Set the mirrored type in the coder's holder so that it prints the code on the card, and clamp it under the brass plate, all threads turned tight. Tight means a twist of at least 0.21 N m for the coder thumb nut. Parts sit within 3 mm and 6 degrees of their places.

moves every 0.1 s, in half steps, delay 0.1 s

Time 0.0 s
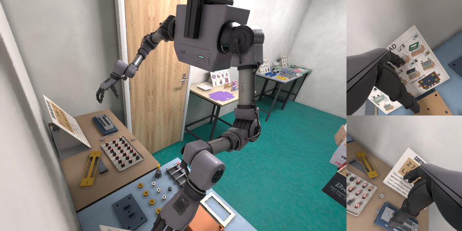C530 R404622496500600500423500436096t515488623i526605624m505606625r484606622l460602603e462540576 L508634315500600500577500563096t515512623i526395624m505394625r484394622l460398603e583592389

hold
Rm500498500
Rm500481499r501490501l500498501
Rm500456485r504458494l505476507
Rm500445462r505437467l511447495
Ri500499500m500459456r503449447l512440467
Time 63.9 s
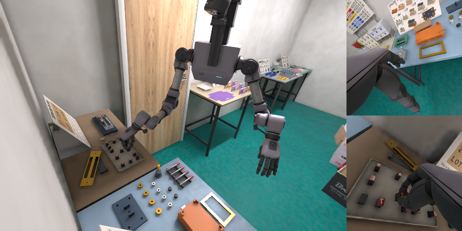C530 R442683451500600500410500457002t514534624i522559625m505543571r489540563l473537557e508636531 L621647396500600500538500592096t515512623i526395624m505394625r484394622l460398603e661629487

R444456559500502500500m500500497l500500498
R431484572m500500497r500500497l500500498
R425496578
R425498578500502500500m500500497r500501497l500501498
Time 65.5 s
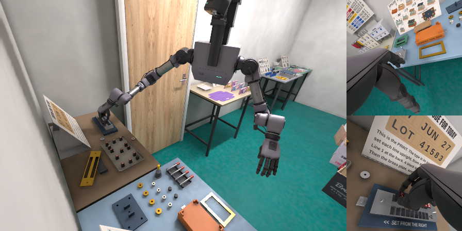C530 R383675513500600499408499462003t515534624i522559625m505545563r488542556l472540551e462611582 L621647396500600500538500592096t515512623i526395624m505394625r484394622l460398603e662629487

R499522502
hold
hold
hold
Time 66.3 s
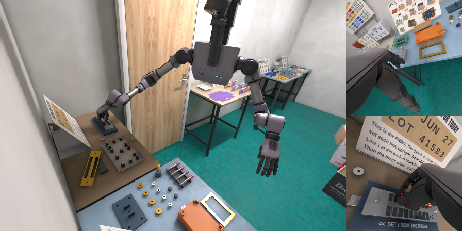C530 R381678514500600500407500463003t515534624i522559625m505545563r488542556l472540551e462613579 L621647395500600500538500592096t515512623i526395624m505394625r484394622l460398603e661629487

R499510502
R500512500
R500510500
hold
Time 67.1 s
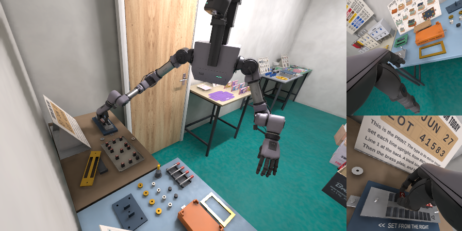C530 R380680514500600499407500463004t515533625i521558625m505545563r488543556l472540551e463614578 L621647396500600500538500592096t515512623i526395624m505394625r484394622l460398603e661629487

R503486499
R506484501500498500500
R512492499499496502500
R511500501
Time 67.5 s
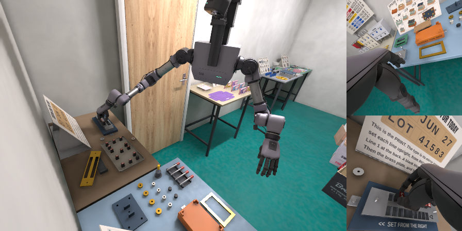C530 R381678514500600500407500463004t515533625i521559625m505545563r488543556l472540551e462612580 L621647395500600500538500592096t515512623i526395624m505394625r484394622l460398603e661629487

R504504500
hold
hold
hold
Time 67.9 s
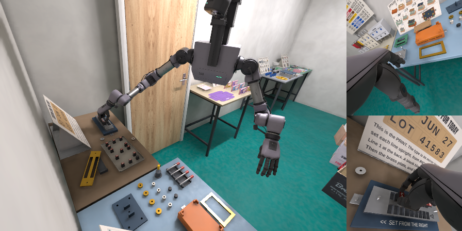C530 R382678514499600499408499462004t515533625i521559625m505545563r488543556l472540551e463612581 L621647395500600500538500592096t515512623i526395624m505394625r484394622l460398603e662629487

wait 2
R494500499
R488500498502498501500
R489502499
R496504500
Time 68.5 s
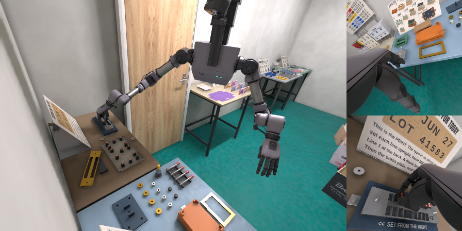C530 R381678514499600500408499461004t515533625i521559625m505545563r488543556l472540551e462613580 L621647396500600500538500592096t515512623i526395624m505394625r484394622l460398603e661629487

R500510500
R501512498
R501508498
hold
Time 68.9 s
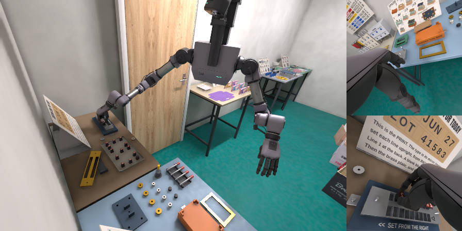C530 R381680514499600500408499461004t515533625i521559625m505545563r488543556l472540551e463614578 L621647395500600500538500592096t515512623i526395624m505394625r484394622l460398603e661629487

hold
hold
R500506500t502508498i500494498
R500510500t501503499i500498499
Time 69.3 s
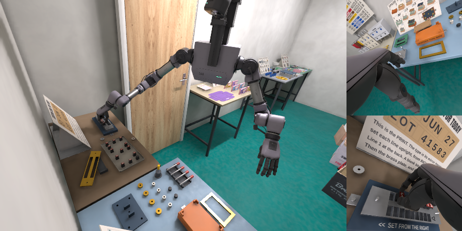C530 R381680514499600500408499461004t515533625i521559625m505545563r488543556l472540551e463614578 L621647395500600500538500592096t515512623i526395624m505394625r484394622l460398603e661629487

R500508500t500499500i500501500
hold
Rt500499500i500501500
Rt500499500i500501500
Rt500497500i500503500
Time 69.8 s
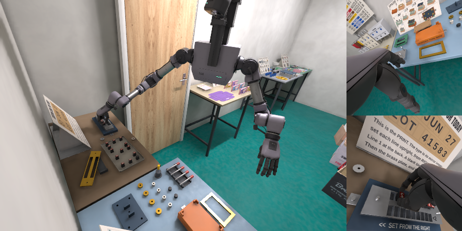C530 R380682514499600500408499461006t515531625i522560625m505545563r488543556l472540551e463615577 L621647396500600500538500592096t515512623i526395624m505394625r484394622l460398603e661629487

R501498498t500497500i500503500
R509480491m500499502r500499502l500499502
R522464480m500499506r500499505l501498505
R545470458m500498507r500499505l501498506
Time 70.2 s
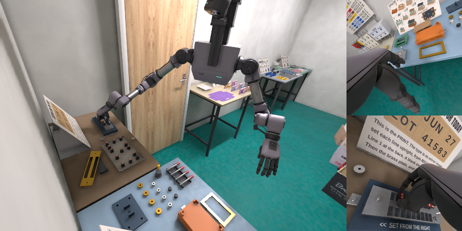C530 R381681514499600500408499461010t515529625i522563625m505545563r488543556l472540551e463614578 L621647395500600500538500592096t515512623i526395624m505394625r484394622l460398603e661629487

R565488439t500501500m500499507r500499505l500499505
R575500429m500500505r500499505l500499503
R576500427501498498500m500501504r500499504l500500502
R574498428r500499503
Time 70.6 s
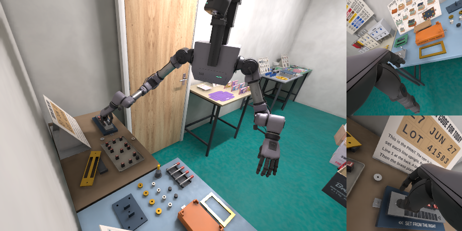C530 R393676502499600500408499461009t515529625i522564625m505543572r489541563l473538558e468619576 L621647396500600500538500592096t515512623i526395624m505394625r484394622l460398603e661629487

R575500429l500500501
R575502429
R575502431500498500500
R575500429
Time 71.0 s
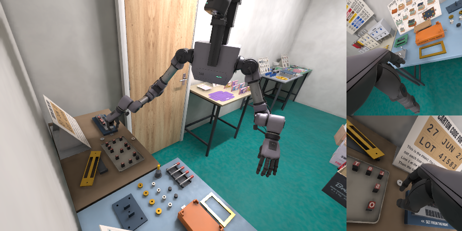C530 R409676487499600501408500460009t515529625i522564625m505543574r489540566l473538559e479629565 L621647395500600500538500592096t515512623i526395624m505394625r484394622l460398603e661629487

R575500431
R575500429
R574502428498498499500
R573502430
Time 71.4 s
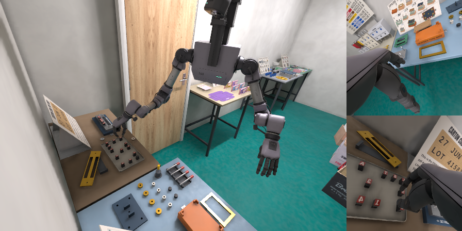C530 R425676472499600500409499460009t515529625i522564625m505544574r489540566l473538559e493636550 L621647396500600500538500592096t515512623i526395624m505394625r484394622l460398603e661629487

R574500432
R575500431501498498500
R572504431
R564518438
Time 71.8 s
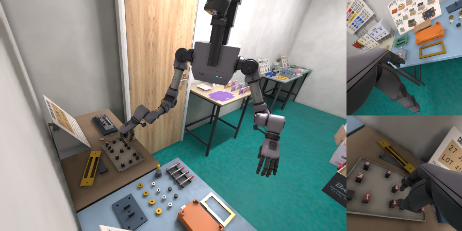C530 R441676457500600500409500458009t515529625i522564625m505544574r489540566l473538559e507638536 L621647395500600500538500592096t515512623i526395624m505394625r484394622l460398603e661629487

R549534453
R528540476
R512536490
R501520498
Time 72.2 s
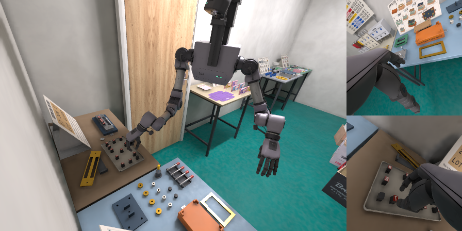C530 R451681447500600500409500458009t515529625i522564625m505544574r489540566l473538559e515636528 L621647395500600500538500592096t515512623i526395624m505394625r484394622l460398603e661629487

hold
hold
hold
R498512504500498500500t500503500i500499500
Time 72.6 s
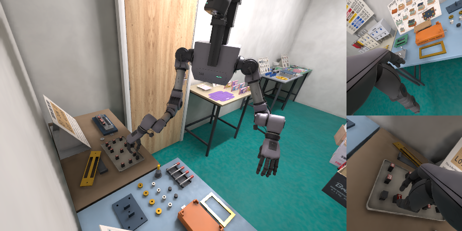C530 R452685446500600500409500458009t515529625i522564625m505544574r489540566l473538559e515636528 L621647395500600500538500592096t515512623i526395624m505394625r484394622l460398603e661629487

R500524504500496500500t500506500i499495500
R501522503t500506500
R500510500t500506500i499495500
Rt501503499i500497499
